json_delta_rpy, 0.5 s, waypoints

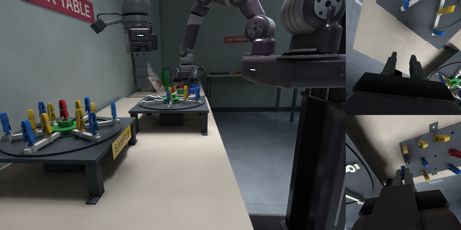R 372 -401 102, 1 0 -100, -12 -99 0, 11. L 473 232 234, -1 0 -100, 37 -93 0, 36. Base. Camera 347 750 291, 9 -96 -27, -100 -8 -3

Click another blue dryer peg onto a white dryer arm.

{"right": {"position": {"x": 50.4, "y": 85.1, "z": 74.0}, "rotation": {"roll": 0.1, "pitch": 0.0, "yaw": -18.1}, "grip": 0.00}, "left": {"position": {"x": 0.2, "y": 0.5, "z": -0.2}, "rotation": {"roll": -0.1, "pitch": 0.0, "yaw": 0.0}}, "base": {"forward": 0.1, "left": 0.1, "turn_left": 0.0}}
